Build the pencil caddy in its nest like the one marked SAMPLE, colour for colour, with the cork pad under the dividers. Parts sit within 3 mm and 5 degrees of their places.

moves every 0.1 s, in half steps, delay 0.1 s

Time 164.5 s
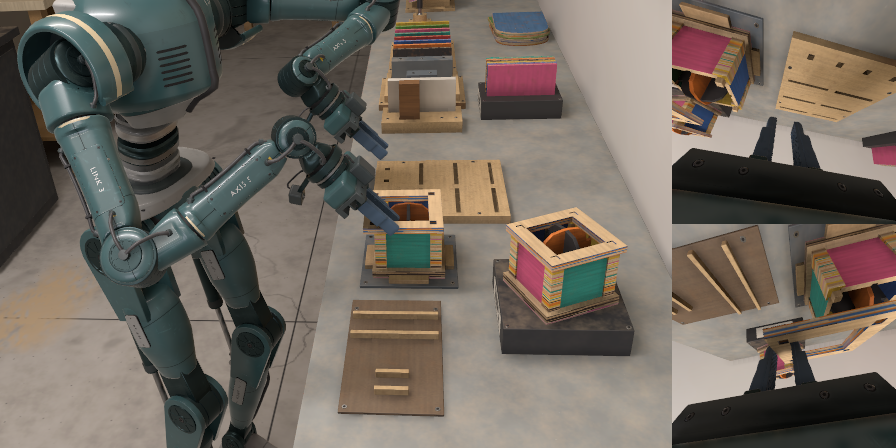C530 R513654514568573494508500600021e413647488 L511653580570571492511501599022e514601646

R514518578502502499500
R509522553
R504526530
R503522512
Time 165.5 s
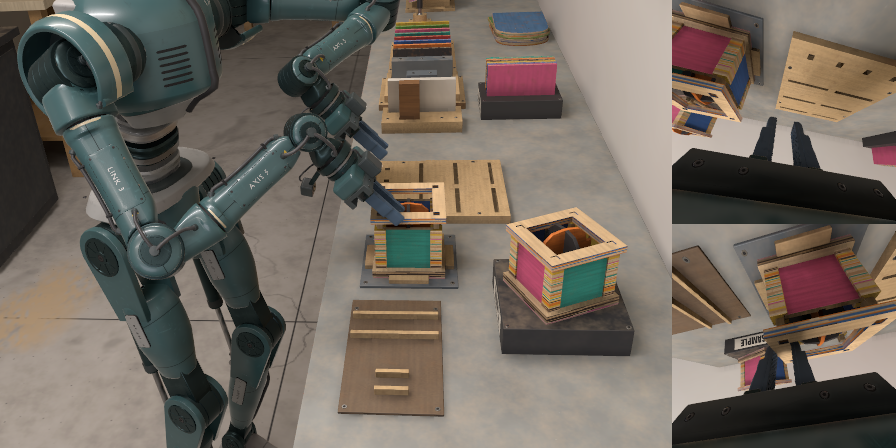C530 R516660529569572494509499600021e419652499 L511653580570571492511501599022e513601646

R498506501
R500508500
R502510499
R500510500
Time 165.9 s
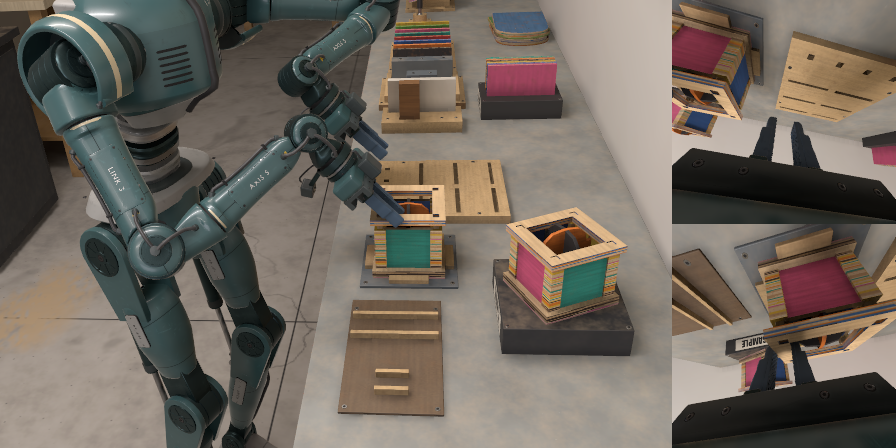C530 R516661530568573493510500599021e419652500 L511653580570571492511501599022e513601646

R500510500
R500510500
R500510500
R500508500
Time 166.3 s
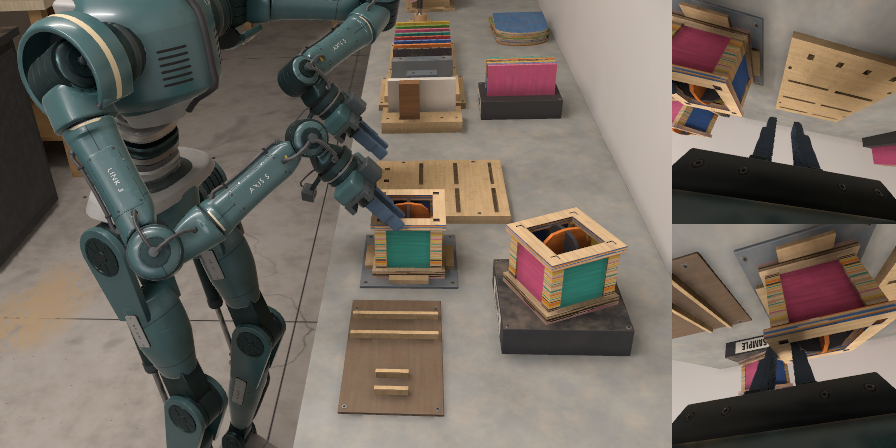C530 R516663530568573493510500599021e418653500 L511653580570571492511501599022e513601646

hold
hold
hold
R500502500500500500513
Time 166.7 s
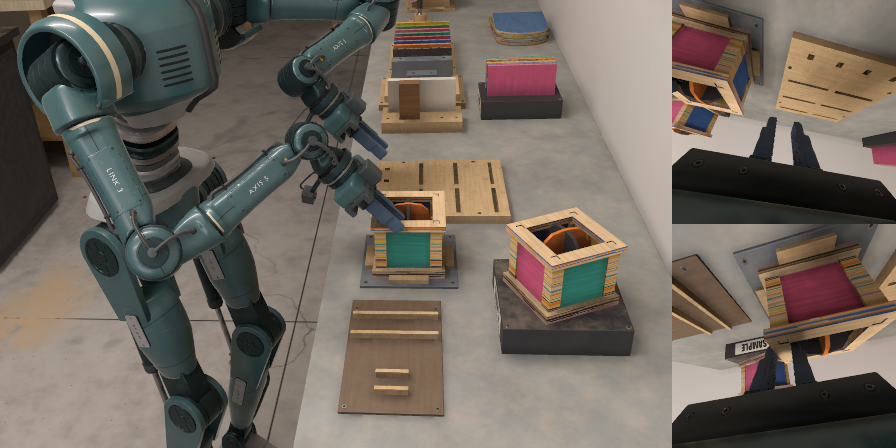C530 R516664530568573493510500600021e418653500 L511653580570571492511501599022e513601646

hold
hold
hold
R493492500
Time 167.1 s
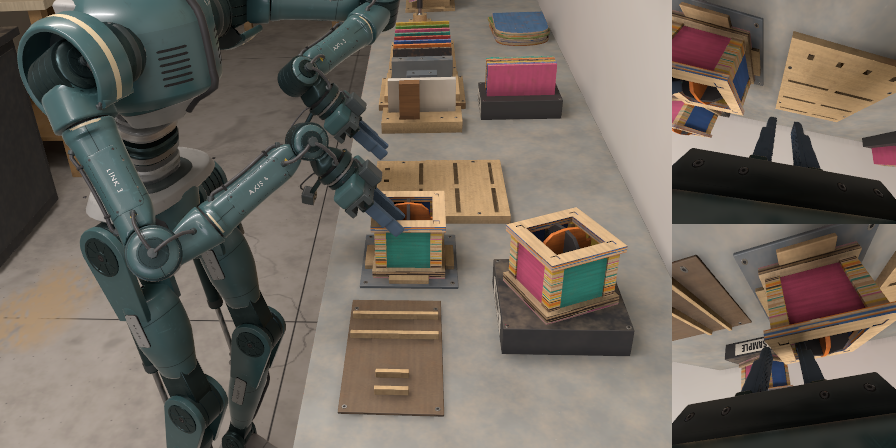C530 R516664530568573493510500600034e418653500 L511653580570571492511501599022e514601646

R482480501
R470466504
R461452505
R454440505
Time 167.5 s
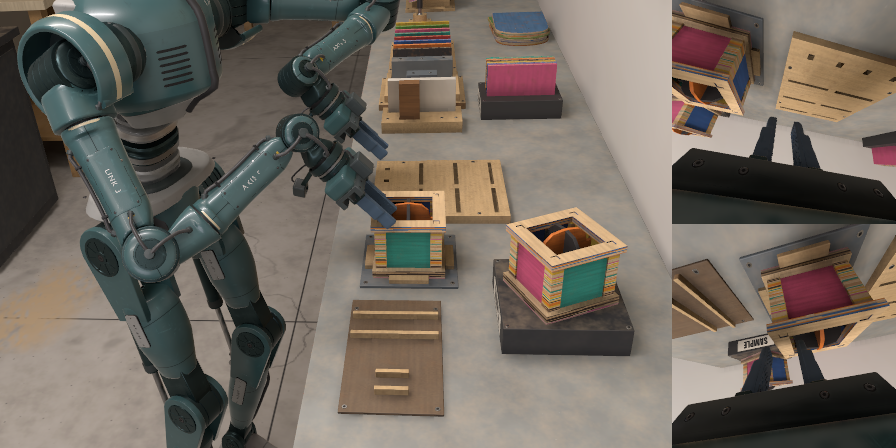C530 R511659530568573493510500600034e417653499 L511653580570571492511501599022e514601646

R449430505
R452432506e513486487
R458440504
R469454502
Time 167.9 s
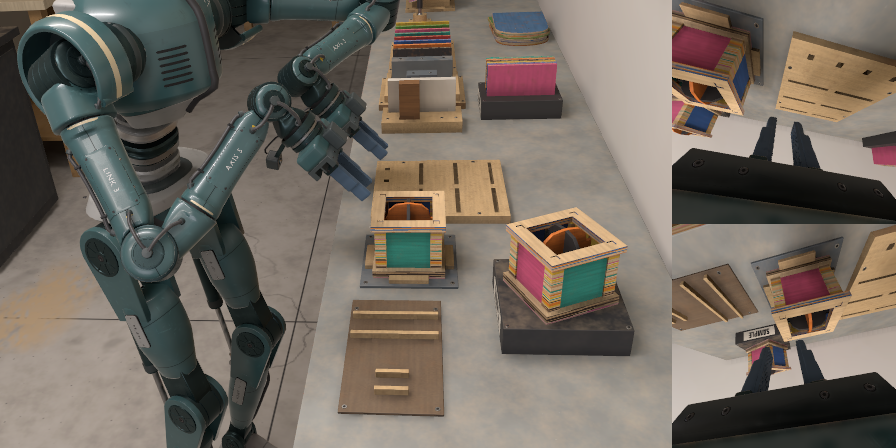C530 R501645531569572493510500599034e417651497 L511653580570571492511501599022e514601646

R478466502
R487478501
hold
hold
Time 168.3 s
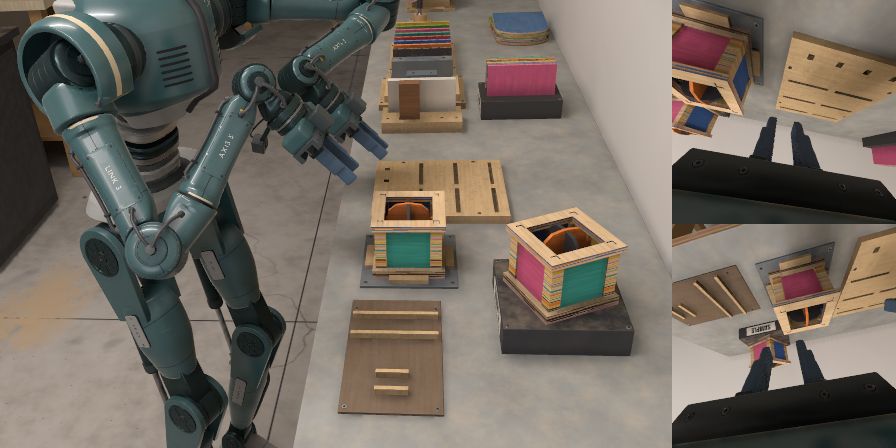C530 R497639531568573493510500599034e420650496 L511653580570571492511501599022e514601646

hold
hold
hold
hold
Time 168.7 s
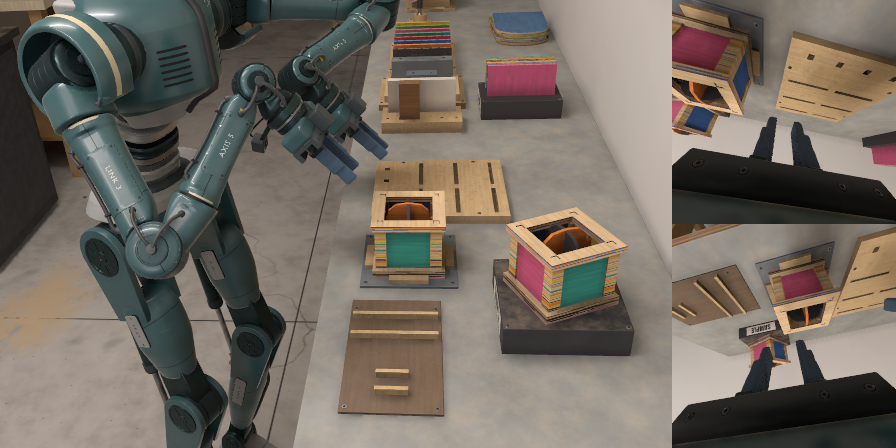C530 R497639531568573493510500599034e420650496 L511653580570571492511501599022e514601646

hold
hold
hold
hold
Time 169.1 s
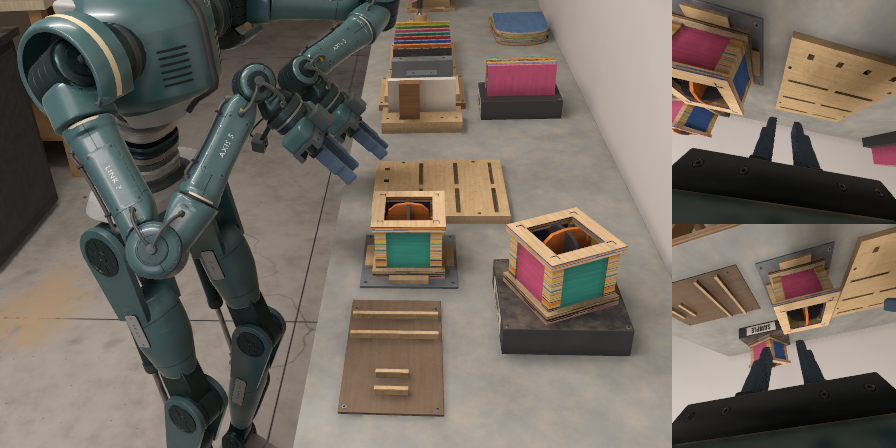C530 R497639531568573493510500599034e420650496 L511653580570571492511501599022e514601646

done
